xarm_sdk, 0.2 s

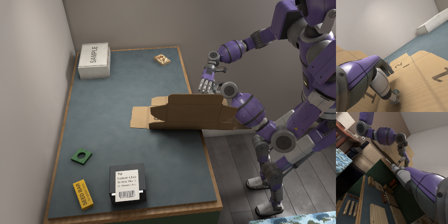R 444 -187 798, 37 49 -79, 23 78 59, 29, tips 55 104 74, 27 143 97, 4 153 102, -17 144 98. L 591 61 906, 41 0 -91, -91 -3 -41, 53, tips 16 -16 119, 21 -84 125, 4 -84 126, -12 -84 122. Base. Camera 772 963 1796, -9 -72 -69, -99 12 0
right.set_servo_cartesian([444.3, -187.3, 798.4, 143.2, 10.1, 156.3])
right.set_gripper_position(258)
right.move_thumb(55.3, 104.0, 74.2)
right.move_index(26.8, 143.2, 97.1)
right.move_middle(4.4, 153.1, 102.1)
right.move_ring(-17.4, 144.5, 97.5)
left.set_servo_cartesian([591.3, 61.4, 905.8, -155.7, -0.7, -88.4])
left.set_gripper_position(470)
left.move_thumb(16.0, -15.6, 119.4)
left.move_index(21.1, -83.7, 125.5)
left.move_middle(4.1, -83.7, 125.5)
left.move_ring(-12.2, -83.9, 121.5)
base.move(0.0, 0.0, 0.0)

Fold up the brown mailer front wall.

right.set_servo_cartesian([446.1, -187.3, 796.9, 143.3, 10.0, 156.3])
right.set_gripper_position(257)
right.move_thumb(54.6, 103.8, 74.3)
right.move_index(26.7, 142.8, 97.4)
right.move_middle(4.3, 153.2, 102.0)
right.move_ring(-17.4, 144.1, 97.7)
left.set_servo_cartesian([592.4, 62.5, 889.0, -155.9, -0.2, -88.2])
left.set_gripper_position(623)
left.move_thumb(16.6, 1.6, 120.9)
left.move_index(21.1, -84.5, 124.7)
left.move_ring(-12.2, -83.8, 121.5)
base.move(0.0, -0.1, 0.0)
